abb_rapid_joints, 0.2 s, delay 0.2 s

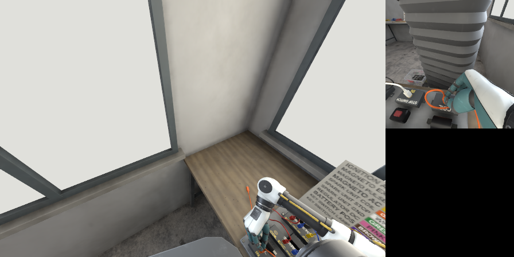R joints -26 54 119 94 -102 -59, 115 -306 74, -60 -7 -79, -12 99 1, 0, tips 15 40 123, 17 53 125, 6 44 70, -10 41 62, -21 40 56. Torso joints 442. Base. Camera 91 -27 737, 75 -20 -63, -25 -97 0
MoveAbsJ [-25.8,53.5,118.8,93.6,-102.2,-59.1], vmax, fine, tool0;
g_MoveTo 0.0;
Set_thumb [15.1,39.8,123.3];
Set_index [16.5,52.9,124.8];
Set_middle [6.3,43.6,69.7];
Set_ring [-9.9,41.1,62.2];
Set_little [-21.3,39.7,56.2];
Set_torso [442.1];
Set_base [0.0,0.0,0.0];

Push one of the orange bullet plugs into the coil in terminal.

MoveAbsJ [-25.9,53.6,118.7,93.6,-102.1,-59.2], vmax, fine, tool0;
g_MoveTo 6.9;
Set_thumb [14.9,29.5,124.3];
Set_index [15.4,63.9,125.5];
Set_middle [6.3,43.1,72.4];
Set_ring [-9.9,40.6,64.9];
Set_little [-21.4,39.7,57.7];
Set_base [0.0,0.1,0.0];
